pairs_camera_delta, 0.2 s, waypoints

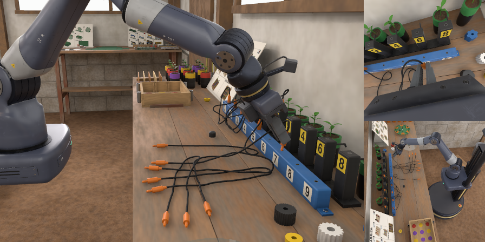R 218 33 749, 54 76 36, 22 29 -93, 11. Base. Camera 373, 0 -96 -30

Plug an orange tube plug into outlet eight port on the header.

position x=+20 y=+9 z=+11 rotation rx=+1.5 ry=+6.4 rz=-5.3 grip=-11 | base forward=+0 left=+0 turn_left=+0.0
